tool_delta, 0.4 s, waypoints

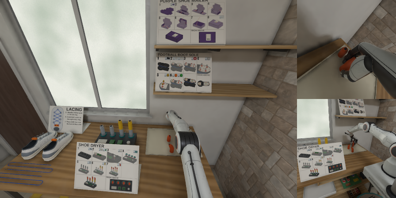R 322 808 812, -1 100 4, 97 0 24, 27, tips 21 41 176, 34 88 178, 9 91 178, -14 57 93, -30 56 84. Base. Camera 853, 0 46 89, 100 0 0

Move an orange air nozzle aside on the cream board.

R500500473500500500484t501511498i499495498m500495498r500500493l501501494 B500500500
